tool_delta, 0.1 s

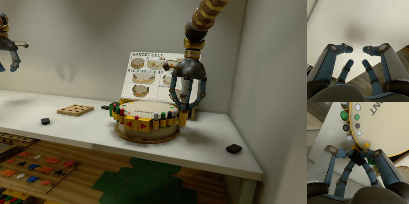R 137 166 646, -5 100 2, 34 0 94, 48, tips 0 -34 178, 21 0 178, 0 34 178, -25 0 178. L -887 87 1010, 0 100 0, 97 0 -23, 50, tips 0 35 179, 34 0 178, 0 -35 179, -35 0 179. Base. Camera 303, 1 25 97, 100 -4 0

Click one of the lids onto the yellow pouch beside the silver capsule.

R499500501500500500485t500515493i479500488m500480491r521500489 L500500500500500500501t500500500i500500500m500500500r500500500 B500500500
